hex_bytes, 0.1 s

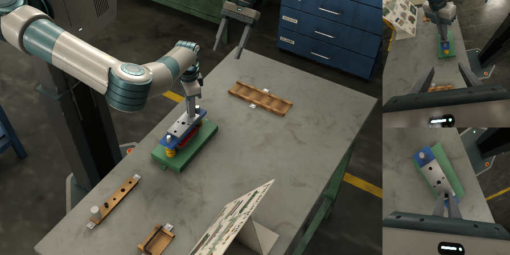R -62 1087 1067, 0 100 0, -28 0 96, 11. L 74 975 1254, -37 77 -53, -81 0 58, 79. Base. Camera 1214, -4 74 67, 100 6 0

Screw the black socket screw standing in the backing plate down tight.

8008008007FE7FFA94FF3800800800800800800621800800800
